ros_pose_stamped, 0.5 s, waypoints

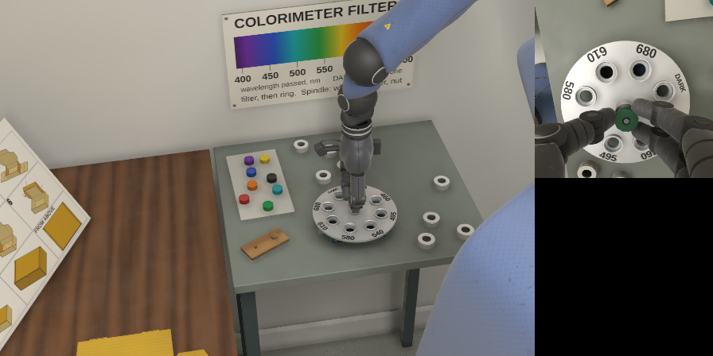R 634 -43 87, 0 0 -100, 89 -46 0, 16, tips 0 -20 176, 15 18 178, -15 20 178. Camera -438 681 1226, 69 -33 -64, -47 -88 -5
pose: {position: {x: 0.6345, y: -0.0429, z: 0.0867}, orientation: {x: 0.855, y: 0.518, z: 0.002, w: 0.000}}
gripper: {position: 0.0164}
thumb: {thumb_x: 0.0000, thumb_y: -0.0199, thumb_z: 0.1763}
index: {index_x: 0.0152, index_y: 0.0179, index_z: 0.1775}
middle: {middle_x: -0.0152, middle_y: 0.0201, middle_z: 0.1784}

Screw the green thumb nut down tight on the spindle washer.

pose: {position: {x: 0.6368, y: -0.0412, z: 0.0862}, orientation: {x: 0.962, y: 0.274, z: 0.002, w: -0.002}}
gripper: {position: 0.0000}
thumb: {thumb_x: 0.0000, thumb_y: -0.0067, thumb_z: 0.1712}
index: {index_x: 0.0152, index_y: 0.0091, index_z: 0.1742}
middle: {middle_x: -0.0152, middle_y: 0.0072, middle_z: 0.1737}
